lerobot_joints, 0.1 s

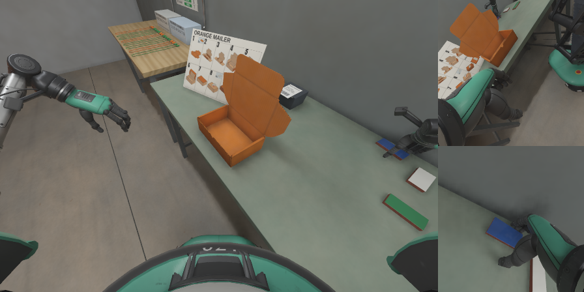R joints 25 55 1 57 25 -62 45, 459 -716 854, 1 1 -100, 41 -91 0, 85, tips 15 -1 124, 21 101 126, 4 97 125, -12 96 122, -28 99 105. L joints 40 52 -13 79 92 -103 -75, 470 371 973, -1 -1 -100, -9 100 -1, 70, tips 14 -4 125, 21 -90 126, 4 -89 126, -13 -90 122, -27 -90 109. Torso joints 291. Base. Head 0 48. Camera 111 0 1339, 61 0 -79, 0 -100 0
{"right_j1.pos": 24.5, "right_j2.pos": 54.8, "right_j3.pos": 1.5, "right_j4.pos": 57.3, "right_j5.pos": 24.9, "right_j6.pos": -62.4, "right_j7.pos": 45.1, "right_grip.pos": 89, "right_thumb_x.pos": 15.1, "right_thumb_y.pos": -0.8, "right_thumb_z.pos": 124.4, "right_index_x.pos": 21.1, "right_index_y.pos": 101.4, "right_index_z.pos": 125.7, "right_middle_x.pos": 4.1, "right_middle_y.pos": 96.9, "right_middle_z.pos": 124.8, "right_ring_x.pos": -12.5, "right_ring_y.pos": 95.7, "right_ring_z.pos": 121.6, "right_little_x.pos": -27.8, "right_little_y.pos": 98.7, "right_little_z.pos": 105.3, "left_j1.pos": 39.7, "left_j2.pos": 52.5, "left_j3.pos": -12.8, "left_j4.pos": 79.0, "left_j5.pos": 91.9, "left_j6.pos": -102.7, "left_j7.pos": -74.9, "left_grip.pos": 73, "left_thumb_x.pos": 14.5, "left_thumb_y.pos": -4.4, "left_thumb_z.pos": 124.8, "left_index_x.pos": 20.6, "left_index_y.pos": -89.9, "left_index_z.pos": 125.7, "left_middle_x.pos": 3.6, "left_middle_y.pos": -89.1, "left_middle_z.pos": 125.6, "left_ring_x.pos": -12.5, "left_ring_y.pos": -90.1, "left_ring_z.pos": 122.0, "left_little_x.pos": -27.3, "left_little_y.pos": -90.5, "left_little_z.pos": 108.8, "t1.pos": 291.1, "forward.pos": 0.0, "left.pos": 0.0, "turn_left.pos": 0.0, "pan.pos": 0.0, "tilt.pos": 47.9}

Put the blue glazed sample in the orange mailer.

{"right_j1.pos": 24.7, "right_j2.pos": 54.7, "right_j3.pos": 1.4, "right_j4.pos": 57.0, "right_j5.pos": 25.0, "right_j6.pos": -62.4, "right_j7.pos": 44.9, "right_grip.pos": 81, "right_thumb_x.pos": 15.2, "right_thumb_y.pos": 3.8, "right_thumb_z.pos": 124.5, "right_index_x.pos": 21.1, "right_index_y.pos": 103.6, "right_index_z.pos": 124.9, "right_middle_x.pos": 4.1, "right_middle_y.pos": 91.8, "right_middle_z.pos": 124.9, "right_ring_x.pos": -12.5, "right_ring_y.pos": 90.7, "right_ring_z.pos": 121.6, "right_little_x.pos": -27.8, "right_little_y.pos": 96.7, "right_little_z.pos": 106.3, "left_j1.pos": 39.8, "left_j2.pos": 52.4, "left_j3.pos": -12.8, "left_j4.pos": 79.0, "left_j5.pos": 91.9, "left_j6.pos": -102.7, "left_j7.pos": -74.9, "left_grip.pos": 73, "left_thumb_x.pos": 14.5, "left_thumb_y.pos": -4.4, "left_thumb_z.pos": 124.8, "left_index_x.pos": 20.7, "left_index_y.pos": -90.3, "left_index_z.pos": 125.7, "left_middle_x.pos": 3.7, "left_middle_y.pos": -88.8, "left_middle_z.pos": 125.1, "left_ring_x.pos": -12.6, "left_ring_y.pos": -90.4, "left_ring_z.pos": 122.0, "left_little_x.pos": -27.5, "left_little_y.pos": -91.6, "left_little_z.pos": 108.7, "t1.pos": 291.1, "forward.pos": -0.1, "left.pos": -0.1, "turn_left.pos": 0.0, "pan.pos": -0.1, "tilt.pos": 47.9}
